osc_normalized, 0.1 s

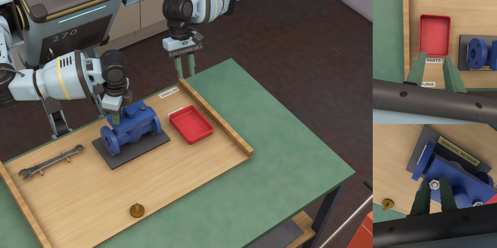R 533 -84 162, 1 0 -100, -68 73 -1, 16. L 519 174 208, 39 -6 -92, -17 -99 -1, 30. Base. Camera 1468 -558 1341, -52 41 -75, 57 82 5

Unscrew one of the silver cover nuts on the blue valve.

[0.000, 0.000, 0.000, 0.008, -0.008, 0.008, 0.50, 0.000, 0.000, 0.000, 0.000, 0.000, 0.000, 0.46, 0.000, 0.000, 0.000]
